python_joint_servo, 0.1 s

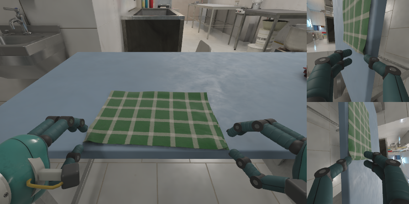R joints 2 54 -39 129 -11 -31 66, 387 -161 839, 80 44 -41, 46 -1 89, 26, tips 0 -22 146, 12 21 147, -12 21 147. L joints 60 53 -105 131 -22 -85 116, 401 152 834, 88 -12 -46, -47 0 -88, 26, tips 0 22 146, 12 -21 146, -12 -21 147. Torso joints 489. Base. Head 0 34. Camera 197 0 1065, 82 0 -57, 0 -100 0
right.servo_j([0.033, 0.937, -0.674, 2.257, -0.199, -0.550, 1.159])
right.gripper.move(0.026)
right.move_thumb(0.000, -0.022, 0.146)
right.move_index(0.012, 0.021, 0.147)
right.move_middle(-0.012, 0.021, 0.147)
left.servo_j([1.049, 0.933, -1.837, 2.291, -0.386, -1.489, 2.032])
left.gripper.move(0.026)
left.move_thumb(0.000, 0.022, 0.146)
left.move_index(0.012, -0.021, 0.146)
left.move_middle(-0.012, -0.021, 0.147)
torso.move(0.489)
base.move(0.000, 0.000, 0.000)
head.move(0.000, 0.601)

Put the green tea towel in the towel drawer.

right.servo_j([0.022, 0.973, -0.664, 2.297, -0.174, -0.569, 1.164])
right.gripper.move(0.030)
right.move_thumb(0.000, -0.024, 0.146)
right.move_index(0.012, 0.023, 0.147)
right.move_middle(-0.012, 0.022, 0.147)
left.servo_j([1.053, 0.964, -1.834, 2.341, -0.373, -1.499, 2.018])
left.gripper.move(0.030)
left.move_thumb(0.000, 0.023, 0.146)
left.move_index(0.012, -0.023, 0.146)
left.move_middle(-0.012, -0.022, 0.147)
